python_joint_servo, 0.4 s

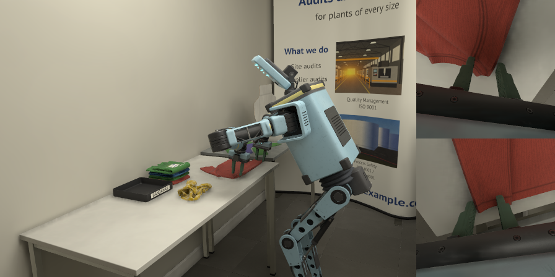R joints 106 48 -100 135 61 -82 -1, 377 -176 28, 17 0 -99, 99 1 17, 36. L joints 105 45 -97 134 62 -85 1, 379 161 32, 17 0 -99, -99 0 -17, 36. Torso joints 388. Base. Camera -474 1923 616, 50 -85 -19, -87 -50 -4
right.servo_j([1.858, 0.837, -1.747, 2.348, 1.064, -1.431, -0.009])
right.gripper.move(0.036)
left.servo_j([1.830, 0.788, -1.697, 2.334, 1.078, -1.476, 0.011])
left.gripper.move(0.036)
torso.move(0.388)
base.move(0.000, 0.000, 0.000)

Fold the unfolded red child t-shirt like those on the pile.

right.servo_j([1.862, 0.834, -1.737, 2.323, 1.120, -1.427, -0.039])
left.servo_j([1.833, 0.786, -1.690, 2.317, 1.120, -1.478, -0.007])
